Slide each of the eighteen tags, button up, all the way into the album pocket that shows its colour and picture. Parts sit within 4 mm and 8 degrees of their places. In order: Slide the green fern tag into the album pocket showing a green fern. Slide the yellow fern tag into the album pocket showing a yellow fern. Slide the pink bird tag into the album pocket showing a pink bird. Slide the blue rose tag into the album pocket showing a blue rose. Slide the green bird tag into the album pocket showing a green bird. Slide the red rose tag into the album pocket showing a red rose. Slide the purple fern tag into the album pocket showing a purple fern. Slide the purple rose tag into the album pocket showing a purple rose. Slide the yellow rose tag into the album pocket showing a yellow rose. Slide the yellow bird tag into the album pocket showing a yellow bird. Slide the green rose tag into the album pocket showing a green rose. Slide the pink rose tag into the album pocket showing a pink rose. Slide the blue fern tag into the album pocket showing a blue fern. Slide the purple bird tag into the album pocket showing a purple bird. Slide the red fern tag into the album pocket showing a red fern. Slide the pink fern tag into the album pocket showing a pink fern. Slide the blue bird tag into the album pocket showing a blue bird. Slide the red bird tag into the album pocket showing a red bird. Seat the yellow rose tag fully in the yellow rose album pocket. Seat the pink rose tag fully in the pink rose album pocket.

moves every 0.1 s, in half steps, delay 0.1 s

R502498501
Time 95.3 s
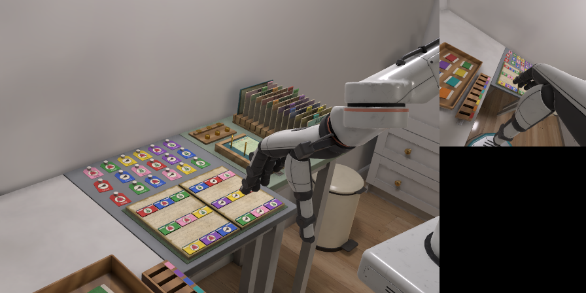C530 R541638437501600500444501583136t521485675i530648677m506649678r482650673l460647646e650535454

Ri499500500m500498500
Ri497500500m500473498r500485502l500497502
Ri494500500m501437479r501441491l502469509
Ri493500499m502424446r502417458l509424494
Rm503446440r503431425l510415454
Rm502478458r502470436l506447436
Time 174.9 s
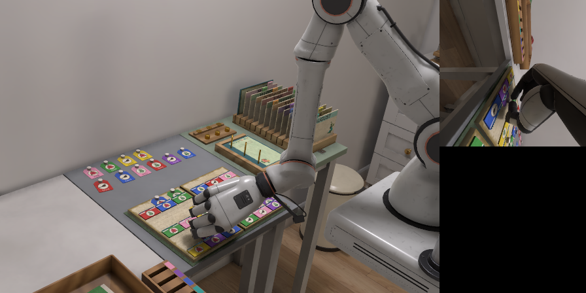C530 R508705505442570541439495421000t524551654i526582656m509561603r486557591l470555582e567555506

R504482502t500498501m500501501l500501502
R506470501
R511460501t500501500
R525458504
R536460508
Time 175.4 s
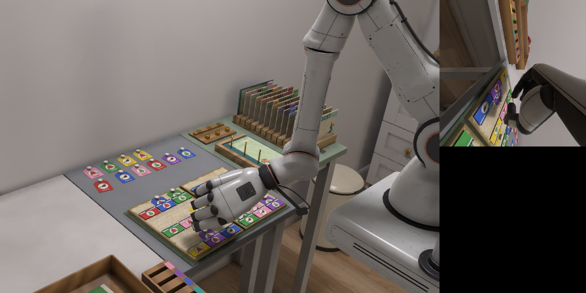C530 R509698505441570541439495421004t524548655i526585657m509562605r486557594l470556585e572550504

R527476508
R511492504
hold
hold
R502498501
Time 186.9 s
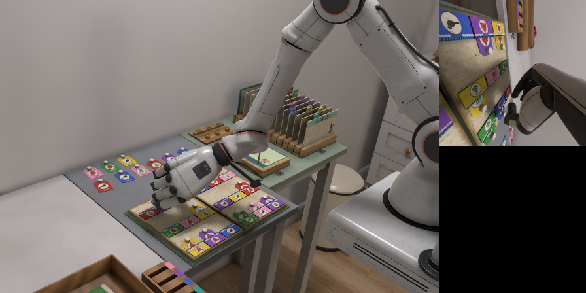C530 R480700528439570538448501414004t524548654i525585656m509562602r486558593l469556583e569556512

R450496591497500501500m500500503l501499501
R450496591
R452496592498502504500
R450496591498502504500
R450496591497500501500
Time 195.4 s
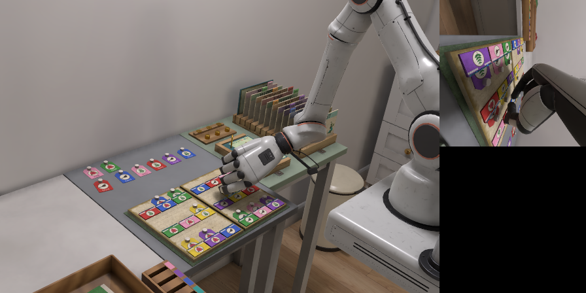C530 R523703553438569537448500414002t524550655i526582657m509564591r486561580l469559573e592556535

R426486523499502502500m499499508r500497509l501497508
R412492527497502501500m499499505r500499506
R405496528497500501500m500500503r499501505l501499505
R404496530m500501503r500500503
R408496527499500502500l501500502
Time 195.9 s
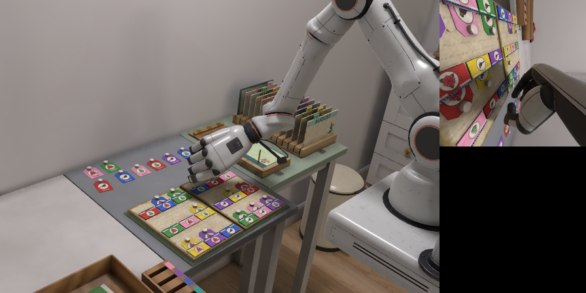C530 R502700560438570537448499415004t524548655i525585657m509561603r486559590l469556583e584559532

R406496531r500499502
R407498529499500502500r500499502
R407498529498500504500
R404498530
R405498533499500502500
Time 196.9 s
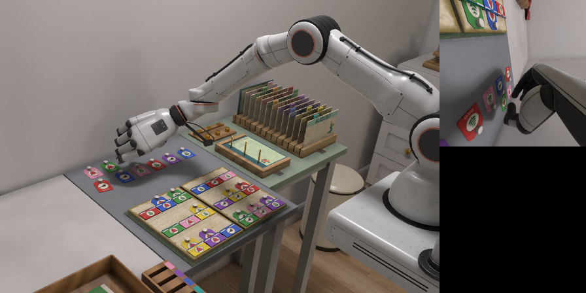C530 R449700576438571534447495415004t524548655i525585657m509562605r486557594l470555585e564586533

R433522523
R456530515
R476532510
R493524505
R499516502
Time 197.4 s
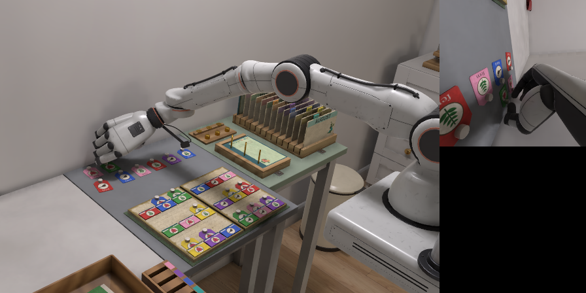C530 R432707581438571533448494415004t524548655i525585657m509562605r486557594l470555585e558610533

R502506501
hold
R504500502
hold
hold
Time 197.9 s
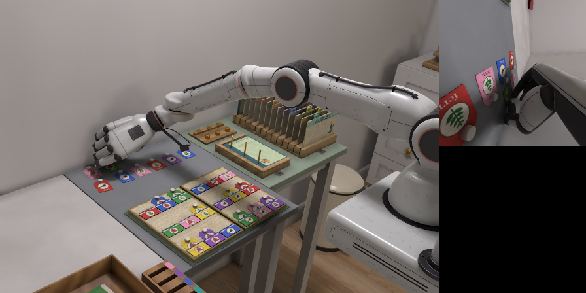C530 R432709581438570534448494415004t524548655i525585657m509562605r486557594l470555585e558614533

Rt500503500i500497500
R504500502t500505500i501494500
hold
R503500499499500502500t501504500i501494499
Ri500500499
Rt501502498i501496498m500500499r500500499l500500499
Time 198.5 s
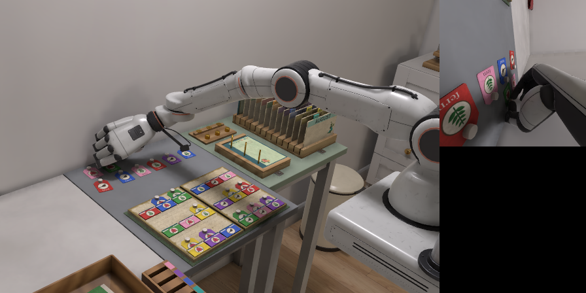C530 R432709582437570534448494415000t524553655i526580657m509562605r486557594l470555585e558614533

Rm500500497r500501497l500500497
Rt501502498i501495498m500500496r500500496
Rm500500496r500501496l501501497
R503498499
R503492499i500497499
R505482496
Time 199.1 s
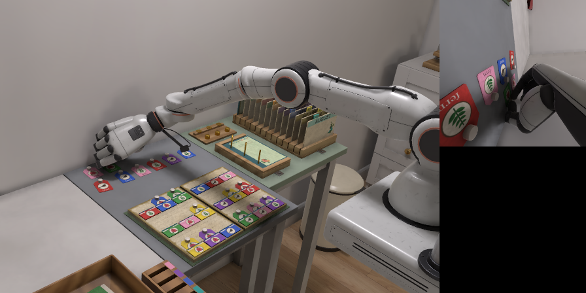C530 R432709581437570534448494415000t524552654i527579656m509562600r486558589l470556581e558614533

R509468491m500500499r500500498l500500499
R515458481t500504498i500496498m500500497r500501497l500501497
R526458464t501505498m500500496r500501496l500501497
R540466444502500501500t501506498i501495498m500500496r499501496l500501497
R549478431m500500496r499501496l500501497
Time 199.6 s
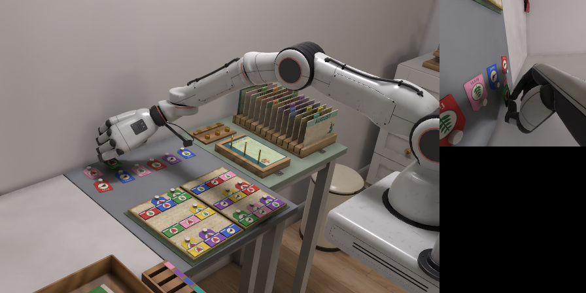C530 R434703579437570534447494415000t524552654i526579657m509562598r486559587l470557578e559600532

R553490424502500501500t501507497i501493497m500501497
R555496420502498501500t501508497
R556498419t501508496i501492496
R556498419500498500500t501509496i502491495
R556500419501500503500t501510496i502490495
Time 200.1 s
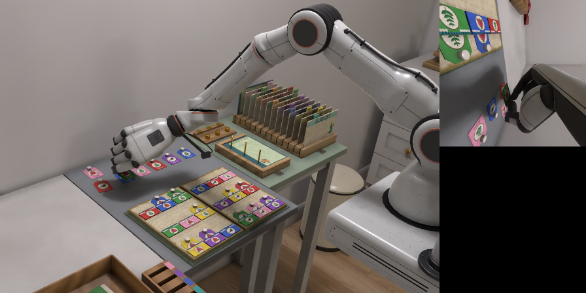C530 R449699557436568535448495415000t524553655i526579657m509563593r486559582l469559575e562577524

R554500422t501510495m500500499r500501499
R555500420502498501500
R555498420t502512494i502489494m500500498r500501498l501500499
R555500420
R555500420501498503500t502513494i502487493m500501498r500501498l500501498
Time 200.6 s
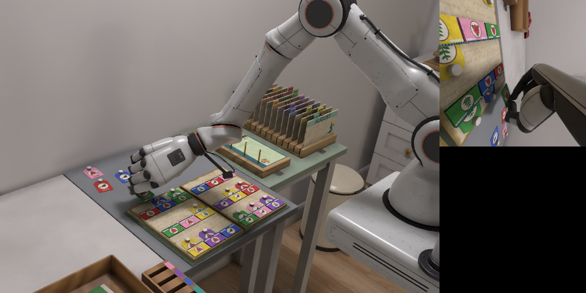C530 R464699535435566536448495415000t524553655i526579657m509563592r486560582l469559575e565564516

R553504424
R543510437
R532516454500500500500
R522520473
R511518488t502509495i502491495m500500499r500501499
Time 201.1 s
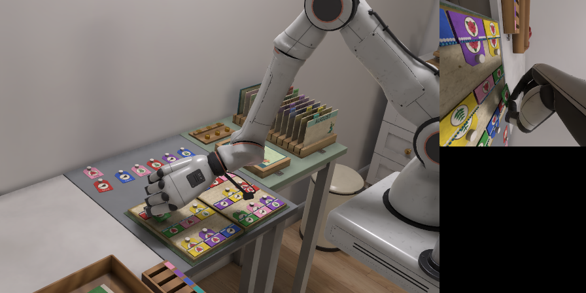C530 R476700518434565537448495415000t524553655i526579657m509564590r486561580l469560573e564560509

R505508496t501506497i501494497l500500499
hold
hold
R502498501l501500500
hold
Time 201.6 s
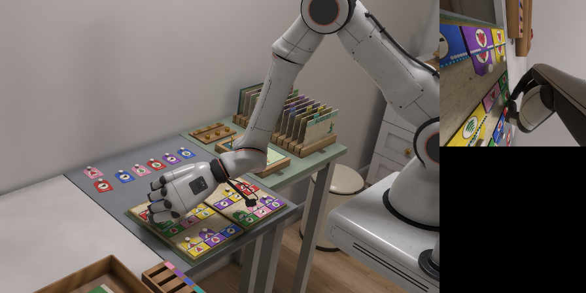C530 R478704515434565537448495414000t524553655i526579658m509564589r486562579l468560572e563561509

hold
hold
R504498502
hold
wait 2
R501500498495508502500
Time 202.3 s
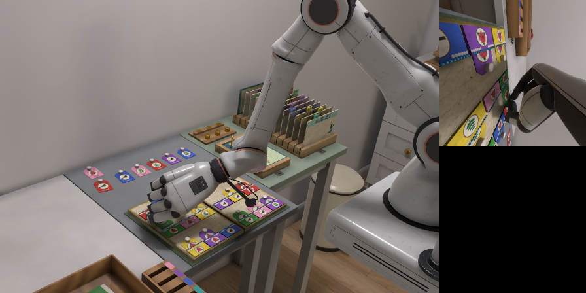C530 R478704515434565536448495414000t524553655i526579658m509564589r486562579l469560572e563561509

R503504499489514503500
R506504497492510502500t501507497
R508500493497504501500t502508496i502492496
R513498489t501507497i501493496
R516498488498500499500t501506497i501494497
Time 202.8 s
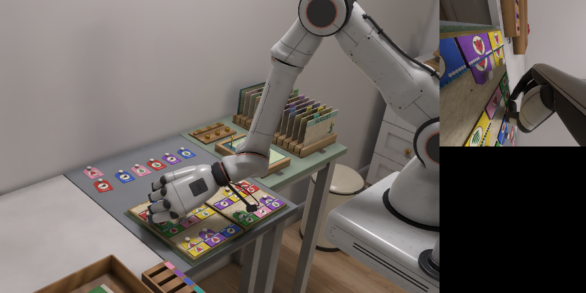C530 R479705514436567538442490419000t524553655i526579658m509564589r486562579l469560572e562562508

R517498486496500498500
R518498484497500496500
R517500486
R513500489498500499500
R508498493496500498500
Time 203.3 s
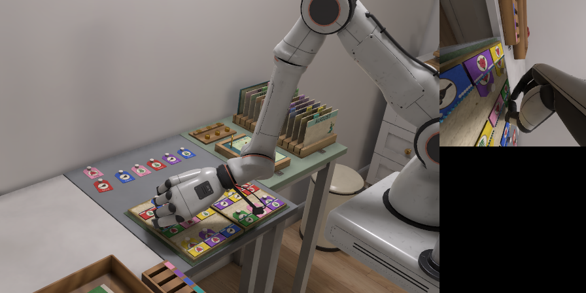C530 R483705511437569536442490419000t524553655i526579658m509564589r486562579l469560572e562561507

R506498497
hold
hold
hold
R503496499t501503499i501497499
Rt499500500i500499500
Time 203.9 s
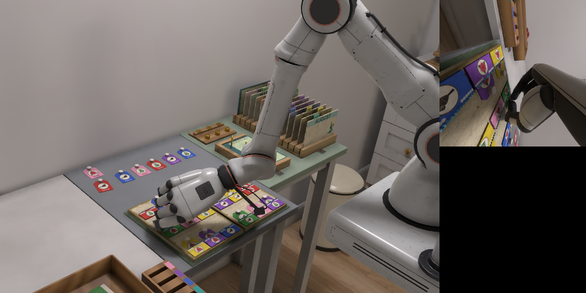C530 R483705510438570535442490419000t524553655i526579658m509564589r486562579l469560572e563560507

R503494499t500499500i500501500
R502494501t500498500i500502500
R497488505t500497500i499503500
R491482513t500496500i499506500m500498507r500497506l501498505
R476480528i499505499m500499508r500498505l500498504
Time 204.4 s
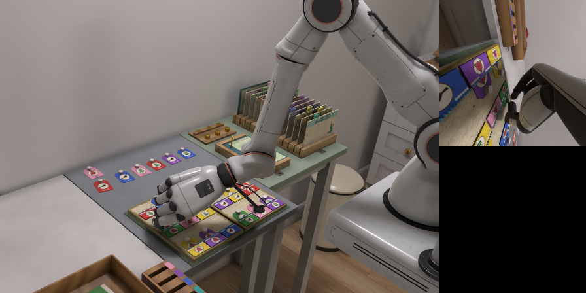C530 R483704510438570535442490419001t524550655i525581658m509564589r486562579l469560572e563559506

R461482543500498500500i500503499m500500508r500497509l501497508
R445486559501498498500i500500499m500500503r500499506l500499505
R435492569501498498500m500500503r499500505l500500504
R432496570t500501500m500500503r500500503l501500502
R433496573502498501500r500500503l501500502
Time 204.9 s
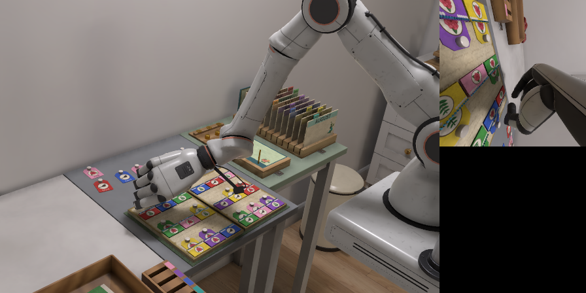C530 R470701523438570535443491418005t524548655i525585657m509562598r486558589l469557581e564561511

R434496571502496501500m499500503l501500502
R431496572m499500503r500499502l500500502
R431496572503498499500m500500503
R432496570m500500503r500499501l501499501
R431496572m500500503l501499501
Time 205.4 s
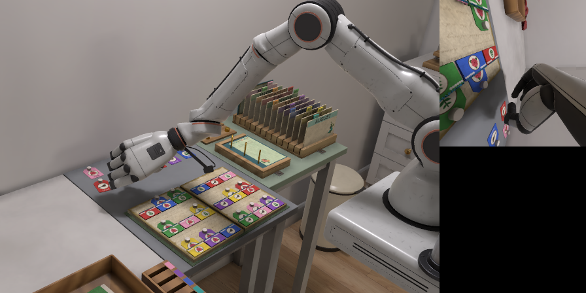C530 R449701545438570534445493417004t524549655i525585657m509562603r486557593l469556584e560573518

R431496572500498500500
R434498571
R436500568502498501500
R443508558
R454514548501498503500
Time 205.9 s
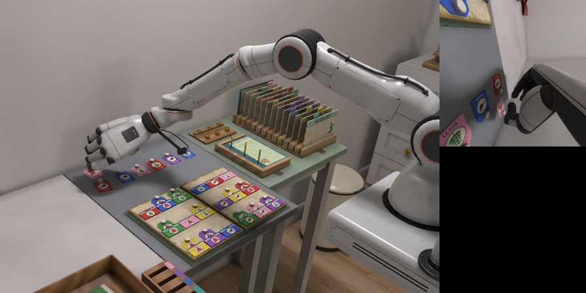C530 R429701564438571534447494416003t524549655i525585657m509562605r486557594l470555585e556593525

R465522535
R478528524
R490528510
R496522503
R500512500502500501500
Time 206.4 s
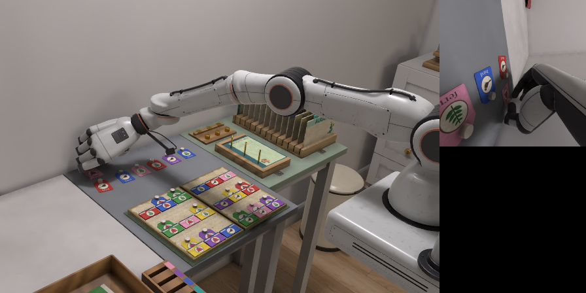C530 R422708572438571533447493415003t524549655i525585657m509562605r486557594l470555585e554617528

hold
hold
Rt501499500
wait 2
R500498496t501504500i501495500
R498500495
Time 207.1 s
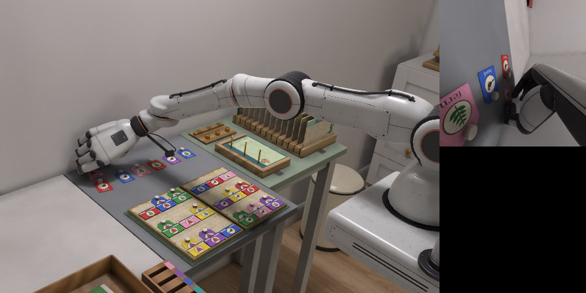C530 R422709572438571534447494415004t524549654i525585657m509562605r486557594l470555585e554620528

Rt500504500i500495500
Rt500503500i500495500
Rt501500500i500498499
Rt501501499i501497498m500500498r500500498l500500498
Rt501503499i501496498m500500496r500501496l500501497
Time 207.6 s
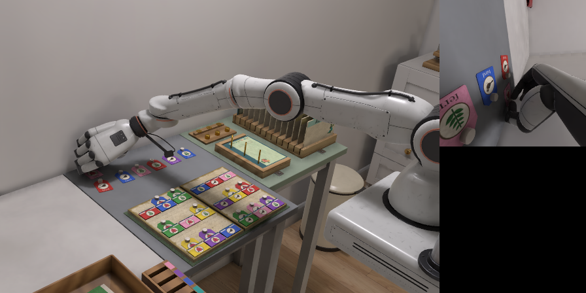C530 R421709571438571534447494415000t524552654i526580657m509562605r486557594l470555585e554620527

Rm500500496l500501497
Rm500500497r500501497l500501497
R503498499t501503499m500500498
R504490500
R505480498
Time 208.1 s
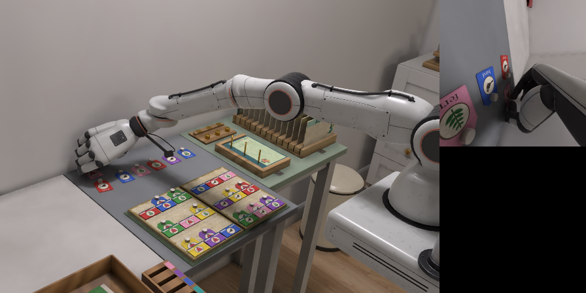C530 R421709571438571534447494415000t524553654i526580657m509562600r486558589l469557580e554620527

R514466492t501504498m500500499r500500499
R525458484502500501500t501505498i501496498m500500497r500500497l501500498
R539458474m500500496r500501496l501501497
R551470464502498501500t501506497i501495498m500500496r499501496l501501497
R560482457t501507497i501494497m500500496r499501497l500501497
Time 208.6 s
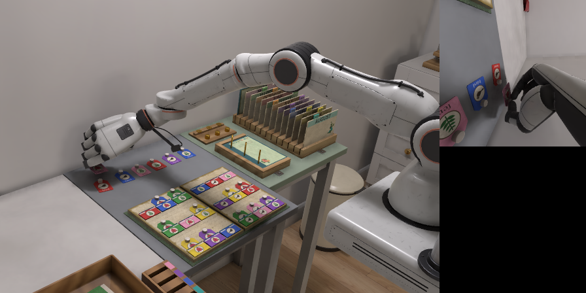C530 R426702568437570534447494415000t524553655i527579657m509562597r486558586l470557578e555601527

R573490449502498501500m500501497r499501497
R581494444t501508496i501493496
R588498439503498499500t501509496i501492496r500501499
R589500437
R590500435503498499500t501510495i501491495
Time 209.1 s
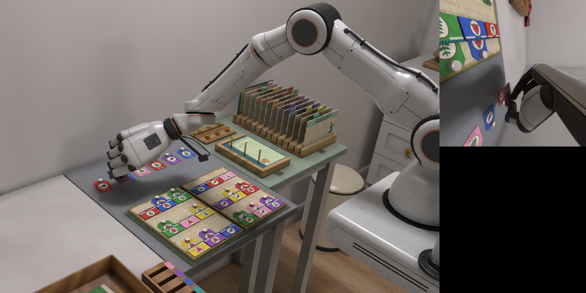C530 R448699552436568536448496414000t524553655i526579657m509563593r486559582l469558575e560577523

R590500435
R589500437503498499500t502511495i502490495m500500499r500501499l500500499
R590502435
R589502437502498501500t502512494i502489494m500501498r500501498l500501498
R584504441502496501500
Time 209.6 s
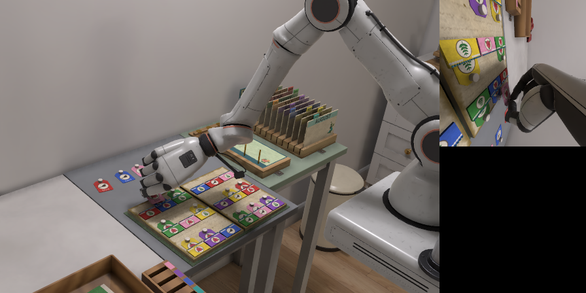C530 R473699535435566537449498414000t524554655i526579657m509563592r486560582l469558574e567562517

R570510451
R550516466
R529520480m500500498r499501499l501500499
R514518492t502510495i502490495
R505510496t502509495i502491495
